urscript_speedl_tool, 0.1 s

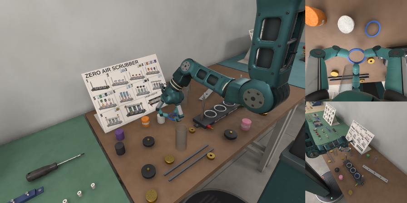R 56 469 599, -1 100 0, 100 1 -7, 41, tips 0 -28 136, 26 15 136, -26 15 136. Base. Camera 1336, -4 53 84, 100 8 0

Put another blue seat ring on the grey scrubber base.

speedl(in_tool([0.070, 0.088, -0.146, -0.04, -0.02, 0.49]), a=5)
rq_move(209)
set_thumb([0.000, 0.000, 0.000])
set_index([0.000, 0.000, 0.000])
set_middle([0.000, 0.000, 0.000])
set_base([0.000, 0.000, 0.00])
